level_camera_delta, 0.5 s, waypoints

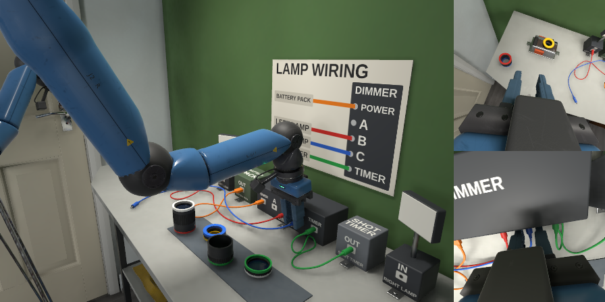R 160 403 718, 14 99 9, 56 0 -83, 23. L -474 172 1100, 53 70 48, 67 0 -74, 30. Base. Camera 448, -1 29 96, 100 2 0

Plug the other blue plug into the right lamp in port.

R494485499500498500500 L500500500500500500500 B500500500
